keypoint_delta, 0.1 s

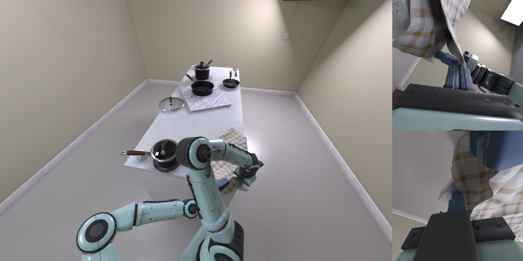R 250 709 323, 8 99 7, -61 0 80, 0. L 149 638 294, 79 18 58, 3 -97 26, 5. Camera 1623, 0 69 72, 100 0 0

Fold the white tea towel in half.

R500503500499499500499499500 L494455526495513503498501501
